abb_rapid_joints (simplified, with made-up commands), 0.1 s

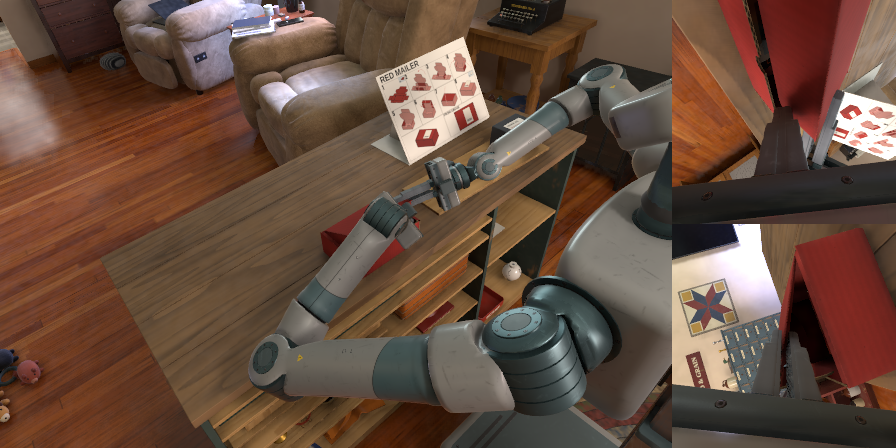R joints 90 49 -116 118 -69 -13 -98, 607 -30 115, 41 89 -21, -45 -1 -89, 7. L joints 58 33 -59 131 54 -72 165, 544 -21 106, 38 -64 -66, 87 0 50, 0. Torso joints 591. Base. Camera -42 589 863, 62 -42 -66, -63 -77 -10
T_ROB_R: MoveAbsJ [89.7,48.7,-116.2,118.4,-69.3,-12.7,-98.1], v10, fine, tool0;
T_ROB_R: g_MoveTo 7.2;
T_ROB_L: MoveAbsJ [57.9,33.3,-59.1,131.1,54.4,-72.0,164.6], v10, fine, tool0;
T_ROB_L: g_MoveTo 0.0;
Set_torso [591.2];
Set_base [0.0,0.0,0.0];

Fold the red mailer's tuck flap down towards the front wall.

T_ROB_R: MoveAbsJ [87.0,48.7,-115.7,118.6,-72.6,-15.7,-101.3], v150, fine, tool0;
T_ROB_R: g_MoveTo 0.0;
T_ROB_L: MoveAbsJ [56.7,33.1,-58.1,132.1,53.6,-73.0,164.5], v50, fine, tool0;
Set_base [0.0,0.1,0.0];
